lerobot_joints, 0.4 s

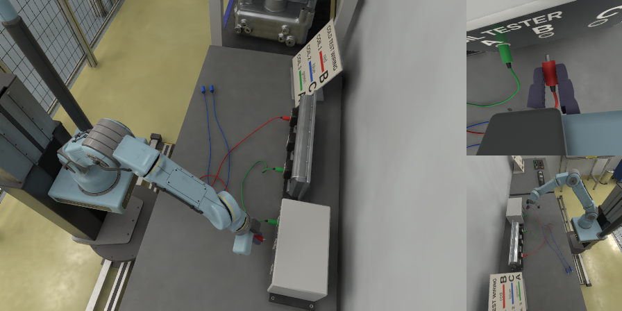R joints 23 37 10 88 1 27 -30, 707 -162 122, 55 0 -83, -1 -100 -1, 15. Torso joints 463. Base. Camera 684 -445 1061, -10 50 -86, 98 19 0
{"j1.pos": 23.2, "j2.pos": 37.4, "j3.pos": 10.2, "j4.pos": 87.5, "j5.pos": 1.2, "j6.pos": 27.2, "j7.pos": -29.7, "grip.pos": 20, "t1.pos": 462.7, "forward.pos": 0.0, "left.pos": 0.0, "turn_left.pos": 0.0}

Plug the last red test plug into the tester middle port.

{"j1.pos": 22.7, "j2.pos": 38.5, "j3.pos": 9.9, "j4.pos": 85.9, "j5.pos": 0.9, "j6.pos": 27.5, "j7.pos": -29.5, "grip.pos": 0, "t1.pos": 462.7, "forward.pos": 0.1, "left.pos": -0.2, "turn_left.pos": 0.0}
